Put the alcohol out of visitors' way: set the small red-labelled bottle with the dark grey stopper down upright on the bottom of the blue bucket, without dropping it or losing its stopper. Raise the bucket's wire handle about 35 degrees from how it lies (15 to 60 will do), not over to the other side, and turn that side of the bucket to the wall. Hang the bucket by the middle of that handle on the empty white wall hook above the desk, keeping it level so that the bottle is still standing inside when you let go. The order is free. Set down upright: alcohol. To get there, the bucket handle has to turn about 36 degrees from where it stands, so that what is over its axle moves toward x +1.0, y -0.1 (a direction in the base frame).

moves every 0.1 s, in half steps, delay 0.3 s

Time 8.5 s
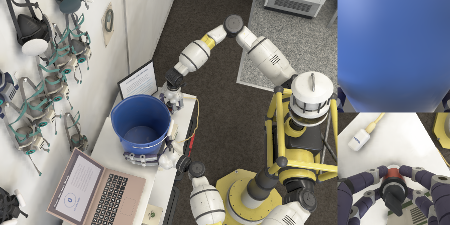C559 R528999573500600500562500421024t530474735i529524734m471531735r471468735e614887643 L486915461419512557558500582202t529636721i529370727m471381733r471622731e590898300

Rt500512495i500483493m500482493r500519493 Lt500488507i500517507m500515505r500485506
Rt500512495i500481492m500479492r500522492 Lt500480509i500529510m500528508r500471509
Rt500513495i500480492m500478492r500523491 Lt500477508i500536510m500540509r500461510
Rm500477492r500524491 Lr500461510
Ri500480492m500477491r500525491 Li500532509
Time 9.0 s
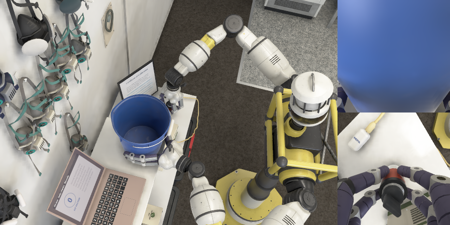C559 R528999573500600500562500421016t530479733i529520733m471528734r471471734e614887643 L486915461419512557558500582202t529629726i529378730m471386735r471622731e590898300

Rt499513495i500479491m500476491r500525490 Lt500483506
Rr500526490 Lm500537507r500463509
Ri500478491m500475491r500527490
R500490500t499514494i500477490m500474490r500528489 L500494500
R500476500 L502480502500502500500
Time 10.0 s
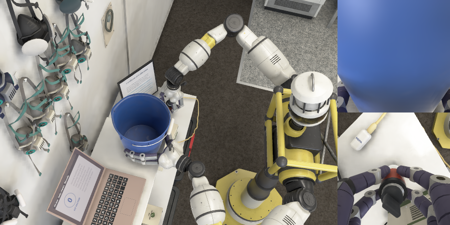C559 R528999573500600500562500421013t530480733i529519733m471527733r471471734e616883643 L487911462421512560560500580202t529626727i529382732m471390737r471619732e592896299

R504412497502498498500e516466496 L603498530500534500500e525544464
R515412494502494498500e516464498 L605494530502534500500i500528507r500462509e528526470
R529412488502488498500e522462501 L601498531502534500500e527502474
R536414485502484500500e527464504 L599500531502534500500e527484478
R542416482500482498500e529466504 L601500533500534500500e524472485
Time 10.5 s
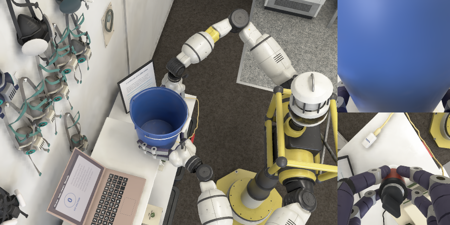C559 R529984573499600500563500422013t530481732i529519732m471527733r471471734e621874643 L511908469436513576577501564202t529626727i529382732m471390737r471619732e598904291

R546416482500482498500e529466504 L605500532500536500500e523462489
R546414482500480498500e527468502 L599500533500534498500e520450495
R548408479502480498500e526466500 L599498533500534498500e517436504
R550410479501480496500e524468499 L602500535500534498500e515424510
R550408479499480496500e526468498 L602500535500534498500
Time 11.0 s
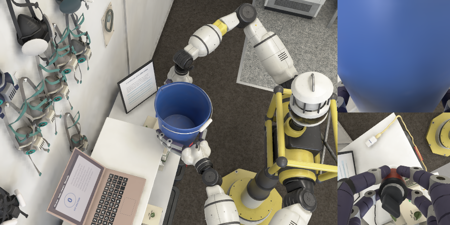C559 R539962569499600500573501432013t530481732i529519732m471527733r471471734e630865646 L539908478461511591592501539202t529626727i529382732m471390737r471619732e603898287

R550410479499480496500e524470497 L597506533498532498500
R548410479499480496500e524470495 L583522529498528498500
R548410479499480496500e521470493 L564548524498524498500
R547408477499478496500e521468491 L543578516498522498500t500484505r500461509
R547410477502480498500e519468489 L524594511498518500500
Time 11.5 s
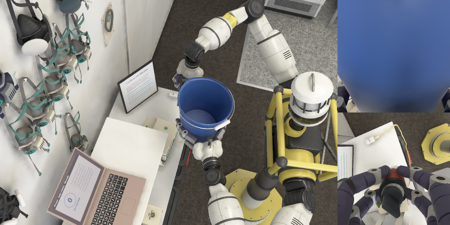C559 R551938564499600500584501446013t530481732i529519732m471527733r471471734e637856646 L565908486488511599599501512202t529626727i529382732m471390737r471619732e605884290

R548408479502480498500e518468487 L515606508498516500500
R550410479499480496500e518470487 L511612505500516498500
R548410479499480496500e516470486 L511612505500514498500
R548408479499478496500e516470484 L511612507498514498500
R547410475500478498500e513470480 L513608506496514499500
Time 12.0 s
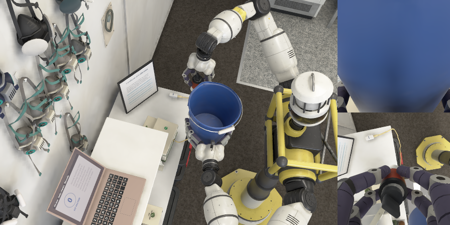C559 R564915559498600501593502463013t530481732i529519732m471527733r471471734e644849644 L575930490504511599600502496202t529626727i529382732m471390737r471619732e596894295

R546416469500480498500e509468477 L513608504496512499500
R539434456502482498500t499516494i501474489m501469487r501533486e498468468 L513598506496510499500
R526456436501482496500i501474489m501469487r501533486e484470456 L508574503498508498500
R514478411501484496500i501474488m501469486r501533485e470470442 L504544501498506498500
R506492396500484498500t498516493i501473488m501469487r501533486e461472435 L500516500
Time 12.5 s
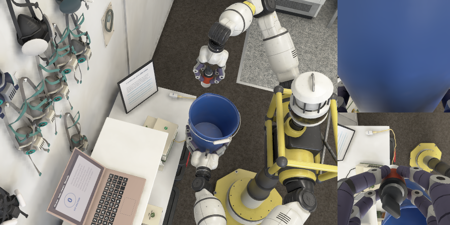C559 R576893552499600500598501480013t530481733i529519733m471527733r471471734e648841640 L578958491516511598599502483202t529626727i529382732m471390737r471619732e587907301

R505498386500484498500i501473488m501469487r501533486e458472429 Li500527507r500460509
R506500382498482500500i501474488m501469487r501533486e458474425 L502498500
R505502384498484500500i501474488m501469487r501533486e462478424
R505502384498484500500i501474488m501469487r501533486e461480422
R505500384496484501500i501474489m501469487r501533486e463484422 L500498500
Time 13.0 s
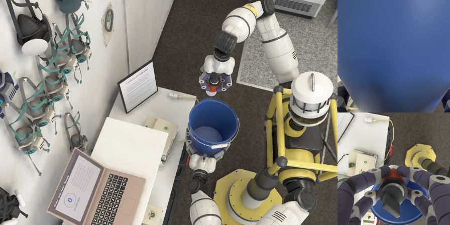C559 R579888528500600501600500495013t530480733i529519733m471527733r471472733e638833622 L579966491520511597598501480202t529626727i529382732m471390737r471619732e584909304

R505500386496482501500i501474489m501469487r501533486e465486422 L500498500498500500500
R505500402496486501500i501474489m501469487r501533486e472490431
R504500423496490501500i501474489m501469487r501533486e479494446
R502500453496494501500i501474488m501469487r501533486e488498471
R499500480i502474488m501469487r501533486
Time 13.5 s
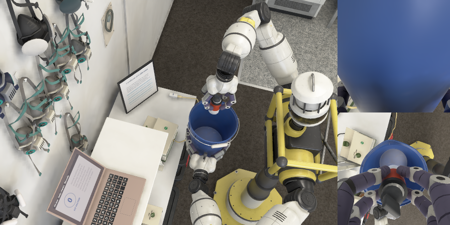C559 R581888499501600502599499510013t530480733i529519733m471527733r471472733e629828600 L579967491520512597598501480202t529626727i529382732m471390737r471618732e584908304

Ri502474489m502469487r502533486
Ri502474489m502469487r502533486
R500500502i502474489m502469487r502533486
Ri502474489m502469487r502533486
Ri502474489m502469487r502533486
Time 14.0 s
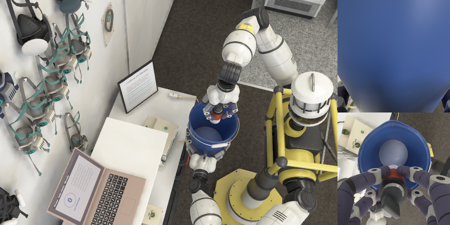C559 R581888490501600501599499514013t530480733i529519733m471527733r471472733e627827595 L579967491520512597598501480202t529626727i529382732m471390737r471618732e585908304

Ri502474488m502469487r502533486
Ri502474488m502469487r502533486
R500504500i502474489m502469487r502533486
R502532502i502474489m502469487r502533486
R503566506i502474489m502469487r502533486e491518521 Lt501485505i500526507m500537507r500459510
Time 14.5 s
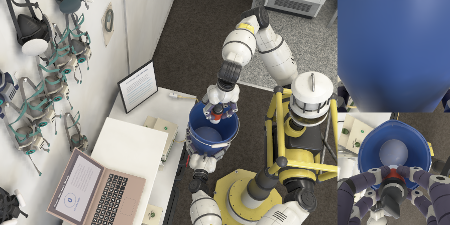C559 R581888490500600500599500514013t530480733i529519733m471527733r471472733e627828596 L579967491520512597598501480202t529626727i529382732m471390737r471618732e585908304

R503598510500498502500i502474489m502469487r502533486e486524530
R504610512i502474489m502469487r502533486e482530533
R503610508498500500500i502474489m502469487r502533486e478532529
R501608504i502474489m502469487r502533486e477532521
R500610502i502474488m502469487r502533486e474532516
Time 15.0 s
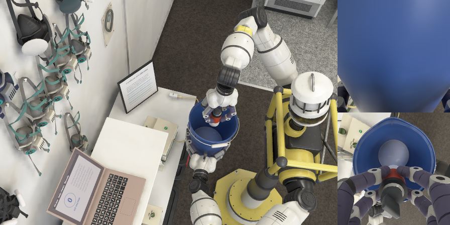C559 R582903491499600501599500515013t530480733i529519733m471527733r471472733e624832601 L579967491520512597598501480202t530626727i529382732m471390737r471618732e585908304

R502610500i502474489m502469487r502533486e473534512
R500612500i502474489m502469487r502533486e471534508
R500614500i502474489m502469487r502533486e468536504
R498606500i502474489m502469487r502533486e470534504
R500598502i502474488m502469486r502533486e474532502
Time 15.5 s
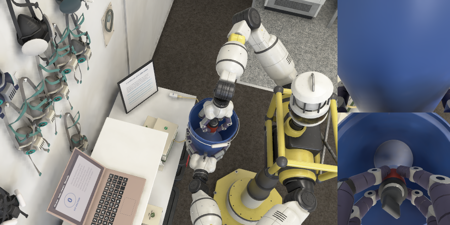C559 R582933492500600500599500514013t530480733i529519733m471527733r471472733e617841604 L579967491520512597598501480202t530626727i529382732m471390737r471618732e585908304

R500574502i502474488m502469486r502533486e480526501
R500556500i502474489m502469487r502533486e484520500
R500540500i502474489m502469487r502533486e490514501
R500530500i502474489m502469487r502533486e492510501
R500516500i502474488m502469486r502533485e496506501
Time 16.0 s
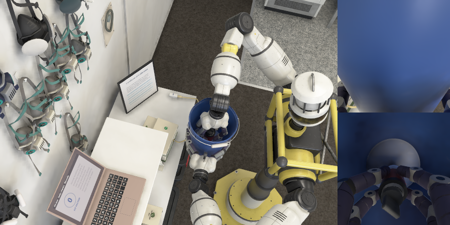C559 R582958492500600500599500514013t530480733i529519733m471527733r471472733e610848603 L579967491520512597598501480202t530626727i529382732m471390737r471618732e585908304

Ri502474488m502469487r502533486
Ri502474488m502469486r502533486
Ri502474488m502468486r502533486
R500504502t499512495i502480492m502476491r502525491
Rt500504499i501493498m501492498r501509498
